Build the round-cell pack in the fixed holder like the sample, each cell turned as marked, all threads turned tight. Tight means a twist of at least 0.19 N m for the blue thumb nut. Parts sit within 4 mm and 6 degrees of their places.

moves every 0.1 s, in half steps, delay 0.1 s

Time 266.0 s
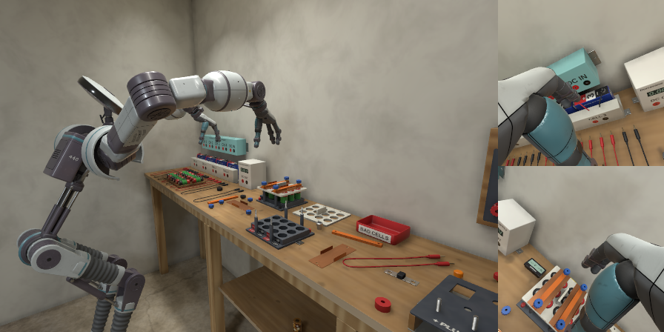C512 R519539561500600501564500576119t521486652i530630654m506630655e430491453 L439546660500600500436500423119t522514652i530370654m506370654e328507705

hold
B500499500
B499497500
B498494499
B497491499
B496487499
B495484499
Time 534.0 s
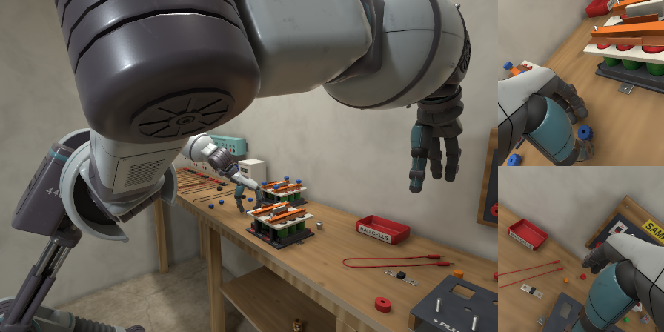C512 R594539386500600501578500562119t521486652i530630654m506630655e485490299 L497610535500600500400500490039t521472653i534412654m509412655e379517591

L498512501t500499500i500501500m500502500
L500504500t500495500i500505500m500505500
L500502500t500492500i500508500m500509500
Lt500489500i500510500m500510500
Lt500491500i500505500m500505500
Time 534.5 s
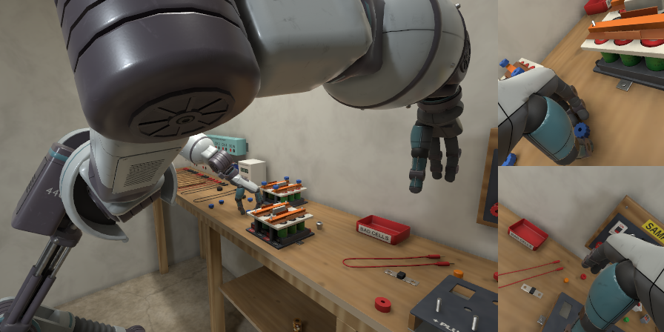C512 R594539386500600501578500562119t521486652i530630654m506630655e485490299 L497612535500600500400500490027t522466653i534418655m509419655e380518592

Lt500497500i500505500m500505500
Li500501500m500502500
Lt500495498i499503499m500504498
Lt501489496i499505498m500505497
Lt501487496m500506497
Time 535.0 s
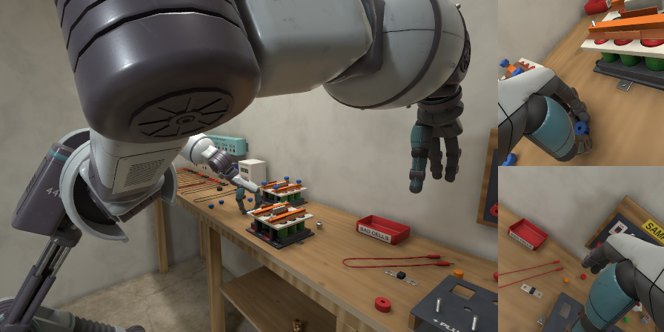C512 R594539386500600501578500562119t521486652i530630654m506630655e485490299 L497612535500600500400500490018t522462653i534423654m509424654e380518592

L504490499500498500500i499506499m500507498
L511474495500494500500
L527452480501486502500i499506498e536470488
L547438466501480502500e560454481
L567430453502474499500e588446468
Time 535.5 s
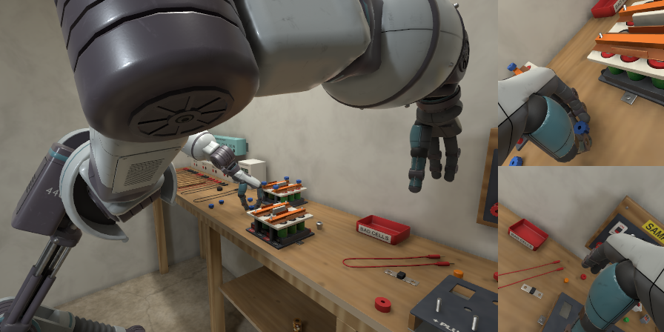C512 R594539387500600501578500562119t521486652i530630654m506630655e485490299 L502603531500600500402500481016t522461652i534424654m509424655e387513589

L581428445502468499500e606450459
L589434439502466499500e620450447
L591442438502466499500e621454439
L588454438502468499500e618460431
L583466441502470499500e608474434
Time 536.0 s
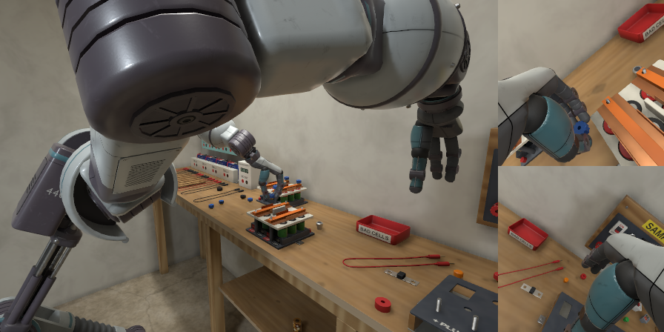C512 R594539386500600501578500562119t521486652i530630654m506630655e485490299 L526586516500600500412500452016t522461652i534424654m509424655e417500575

L564480456502478499500e581484445
L542494472502486499500e553494464
L516500488e524498482
L503500498
hold
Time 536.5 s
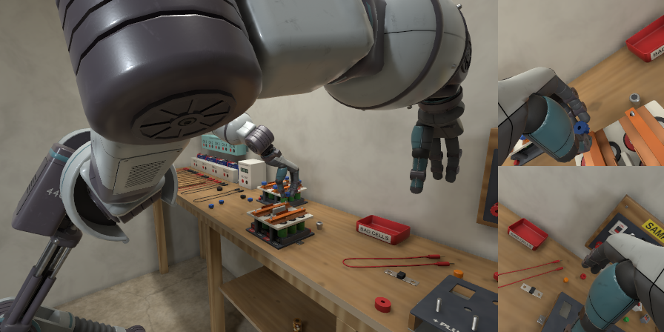C512 R594539386500600501578500562119t521486652i530630654m506630655e485490299 L536584509500600501419501442016t522461652i534424654m509424655e430498566

hold
L500502500
L497504500
L497508500
L494510499497498500500
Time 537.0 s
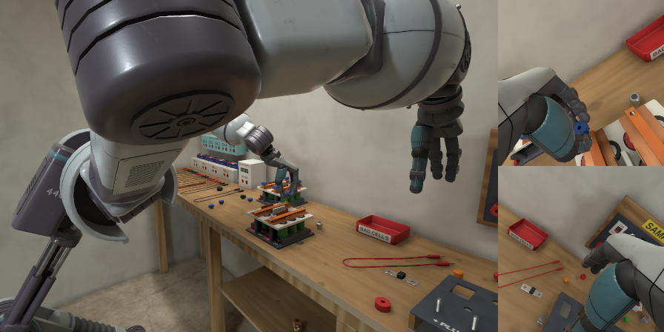C512 R594539386500600501578500562119t521486652i530630654m506630655e485490299 L535585509501600501418501442016t522461652i534424654m509424655e430498566

L496508498
L497506500
hold
hold
hold
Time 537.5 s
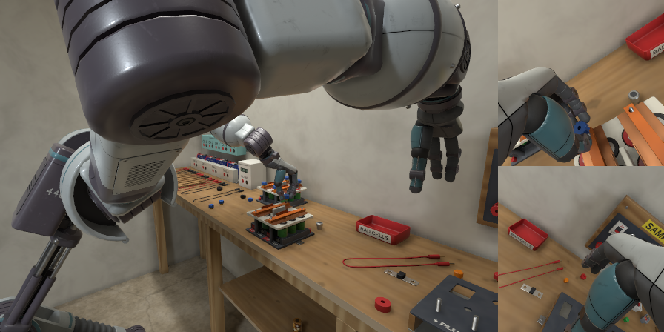C512 R594539386500600501578500562119t521486652i530630654m506630655e485490299 L535586509501600500419501442016t522461652i534424654m509424655e430499567

L500500500500502500500
hold
L502504499
L500506497501500502500
L499510498
L500510500
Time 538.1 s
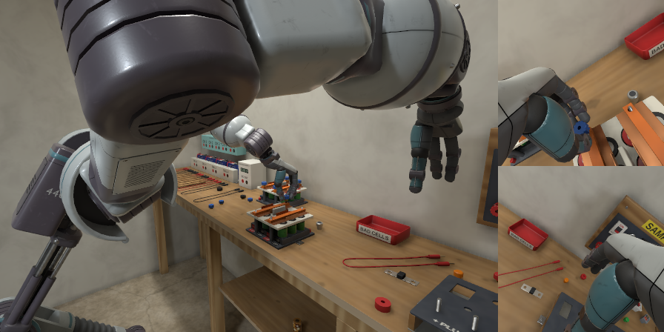C512 R594539386500600501578500562119t521486652i530630654m506630655e485490299 L535587508500600500418500442016t522461652i534424654m509424655e430500567

L500510500
L500508500
hold
hold
L500502500500518500500e485500511
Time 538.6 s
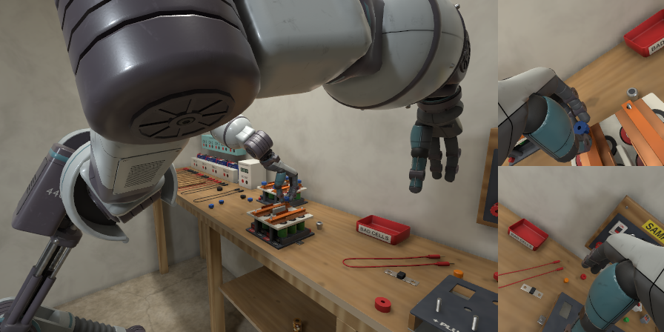C512 R594539386500600501578500562119t521486652i530630654m506630655e485490299 L535589508500600500418500442016t522461652i534424654m509424654e431501567

L500502500500536500500
L500502500500556500500e459514532
L500502500500572500500
L500502500497576500500e454526536
L501502502497572500500e463510524
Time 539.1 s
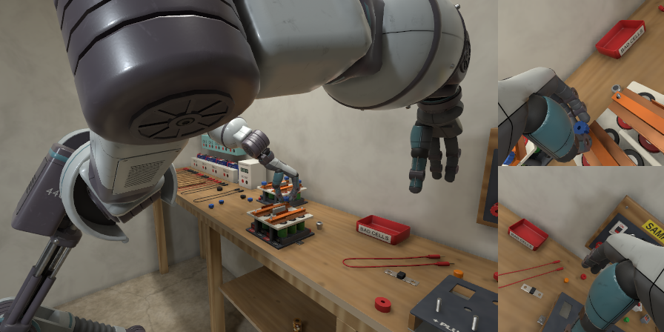C512 R594539386500600501578499562119t521486652i530630654m506630655e485490299 L535589508500600502403500477016t522461652i534424654m509424654e423503573

L501502502497566500500e475506516
L500502500497560500500
L503502500497558500500t500488497i500504499m499507497
L503502500498560501500e499586526
L502502499498562501500e506612525
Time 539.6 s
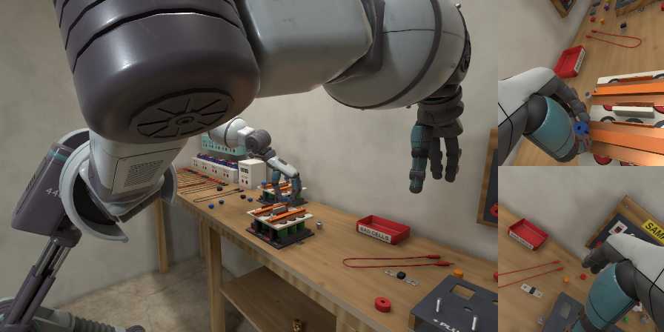C512 R594539386500600501578499562119t521486652i530630654m506630655e485490299 L535589509501600501409501542016t522461653i534424654m509425654e417514580

L503502500498564501500
L503502500498568501500
L502502499498572501500
L502502499501576502500e552554477
L502502499501574502500
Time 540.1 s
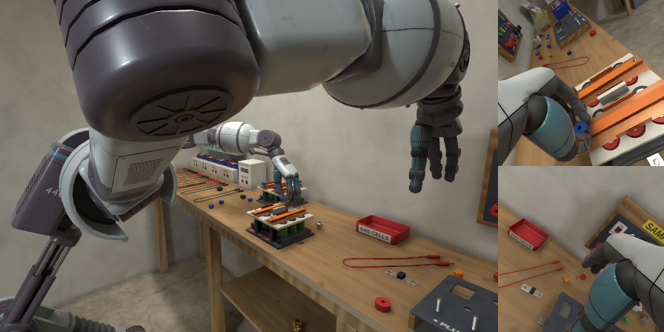C512 R594539386500600501578500562119t521486652i530630654m506630655e485490299 L535589509501600500451501587016t523461653i534424654m509425654e425535579

L503500498500562503500e554524468
L503500498500544503500
L502502499501524502500
L502500499501508502500t499491497i499503499m500503498
L502496496496500501500t499498500i500501500m500501500
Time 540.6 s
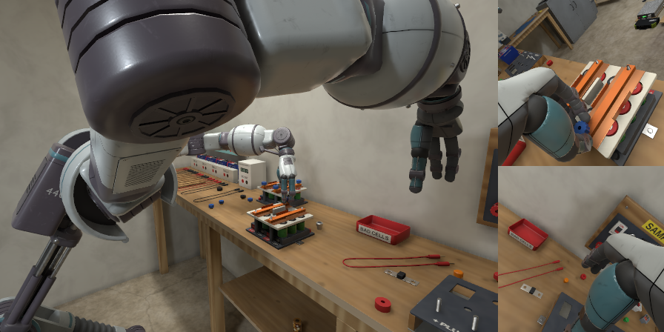C512 R594539386500600501578500562119t521486652i530630654m506630655e485490299 L535589509501600500491500600016t523461653i534424654m509426654e433539574

L502494493491498502500t500501500i500499500m500499500
L501494492486494501500
L500494490484490499500t500499499i500498500m500498500
L501494492486484498500t499498499i500498500m500498500
L503492490487480499500t499498499i500496500m500496500e478508514
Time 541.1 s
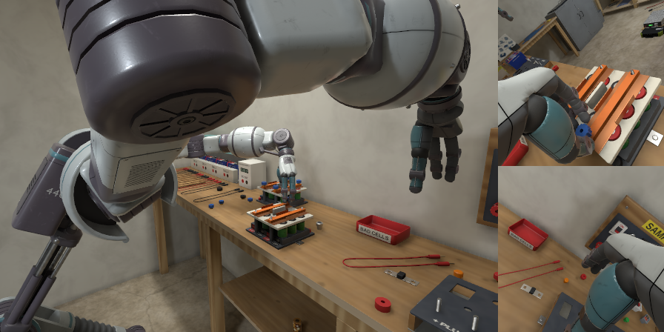C512 R594539387500600501578500562119t521486652i530630654m506630655e485490299 L535588508502599489486511598025t523469654i534422654m509424654e430544576

L503494488490478500500t499500499i500493500m500491500e478500514
L505496486494476499500t499503499i500490501m500488501
L505496486499476498500t499504499i500488501m500487501
L505496486500476500500t499506498i500488500m500488500
L506496488500476500500t499508499i499488500m500489500
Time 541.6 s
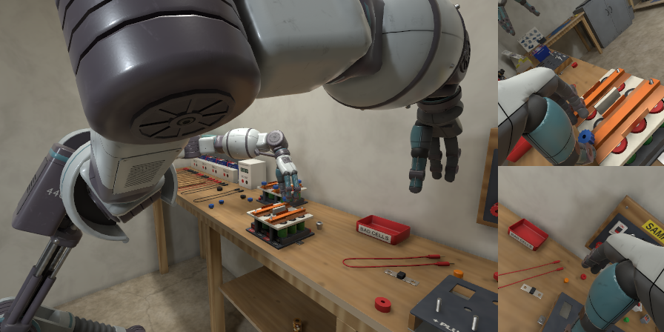C512 R594539387500600501578500562119t521486652i530630654m506630655e485490299 L536587506505599485468516593047t522479654i534412655m509412655e426544579

L506496491500476500500t500510499i499489500m500489500
L506496491499478498500t500511499i500489500m500489500
L507496492499478498500t501513499i500489500m500488500e489478505
L507498492500482500500t501511500i500489500m500489500
L506496495500488500500t501508501i500489500m500489500
